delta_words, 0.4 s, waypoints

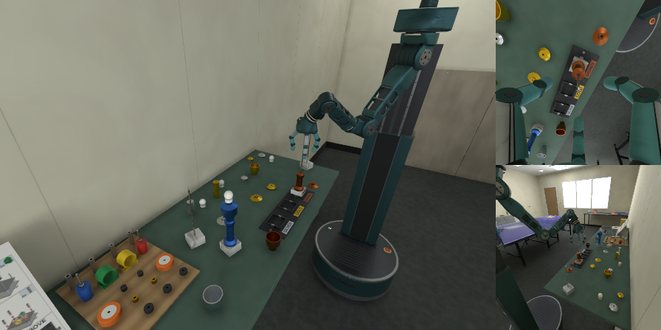R 259 449 984, -1 100 -1, 77 0 -64, 91, tips 0 -54 153, 47 27 152, -47 27 152. Base. Camera 697, 0 47 88, 100 -1 0

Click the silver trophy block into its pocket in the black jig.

R left 1 up 12 away 14 tipnear 6 cw 13 tipleft 3 open 1t500500500i501500500m500500500 B500500500
